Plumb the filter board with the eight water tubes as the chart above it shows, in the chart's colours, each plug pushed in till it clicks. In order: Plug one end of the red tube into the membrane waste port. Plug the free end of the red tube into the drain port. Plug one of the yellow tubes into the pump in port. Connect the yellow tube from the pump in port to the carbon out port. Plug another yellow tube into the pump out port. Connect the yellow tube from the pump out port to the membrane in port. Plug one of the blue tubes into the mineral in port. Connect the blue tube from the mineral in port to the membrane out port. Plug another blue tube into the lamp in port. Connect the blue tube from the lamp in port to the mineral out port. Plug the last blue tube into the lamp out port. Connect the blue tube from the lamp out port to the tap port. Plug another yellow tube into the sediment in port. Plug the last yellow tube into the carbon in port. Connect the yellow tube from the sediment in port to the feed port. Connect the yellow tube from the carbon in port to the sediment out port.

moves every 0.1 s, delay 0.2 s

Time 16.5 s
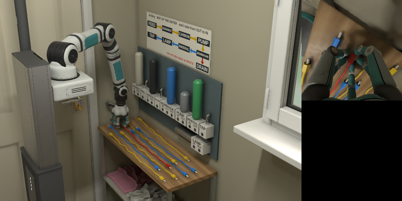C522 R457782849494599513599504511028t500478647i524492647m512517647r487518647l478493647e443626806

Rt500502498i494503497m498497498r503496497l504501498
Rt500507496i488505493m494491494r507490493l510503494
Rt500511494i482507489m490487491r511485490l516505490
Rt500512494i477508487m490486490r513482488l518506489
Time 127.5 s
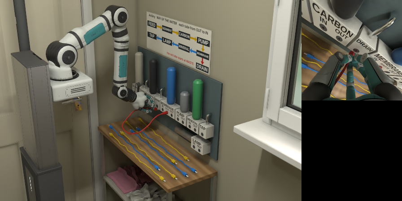C522 R507736811570557544536526410004t500495643i504504640m497510643r487507647l492490645e463599782

R519499509
Rl536522462
R518499509502501497500
hold
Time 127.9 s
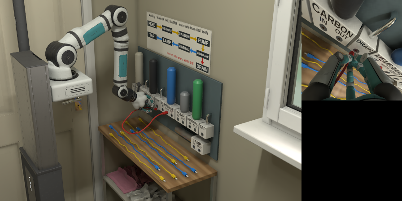C522 R507736811569557544536525410004t500496643i503504640m496510643r487507647l492490645e463599782

hold
R517498509501501498500t500522481i472505472m485467466r530469460l535521463
R516498508501500499500t500514488i481503483m490474477r525477472l527518475
R513499506501500499500t500496499i501496499m503492494r512494491l507509493
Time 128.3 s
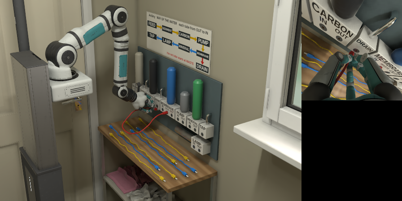C522 R507736811569557544536525410004t500496643i503504640m496510643r487507647l492490645e463599782

R509499504t500483504i517491506m514507502r501509499l489503501
R504499502t500481505i518491507m516510504r500512500l486502502
R500500499502501497500i514492506m513509505r501513501l486503503
R499500498504503493500t500494502i507495503m508504503r503510501l491502502
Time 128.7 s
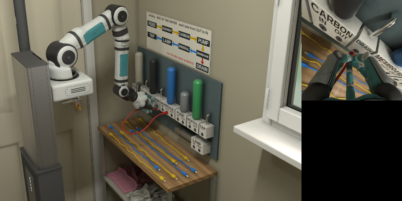C522 R507736811568558544536525410008t500492642i508502641m499511642r485508646l489489644e463598782

R498500497506504490500m504501501r501504500l497502501
R498499497505502492500r500499500l501501500
R499499497503501496500
Rr500498500
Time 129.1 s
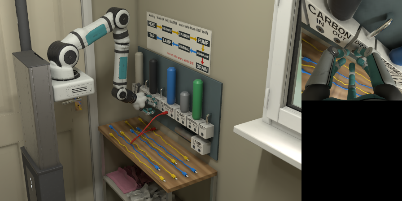C522 R508736812574550544536527410031t500477647i521494647m513518647r486521647l476493647e463603785

hold
hold
hold
hold
